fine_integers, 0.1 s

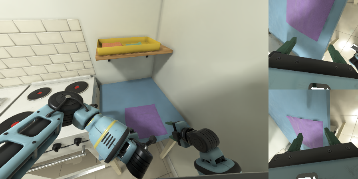R 394 -231 872, 57 24 -79, -77 -18 -61, 70. L 348 -3 874, 59 10 -80, -78 -18 -60, 103. Base. Head -3 40. Camera 149 -4 1408, 76 -4 -64, -5 -100 0
39439,-23077,87207,-20127,15318,-4383,7003,34807,-282,87383,-20274,16287,-5726,10330,0,0,0,-481,7002

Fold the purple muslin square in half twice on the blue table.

37790,-23363,85245,-19981,15192,-4534,7403,33567,-464,84747,-20014,16104,-5903,10330,-2,-3,0,-475,6999
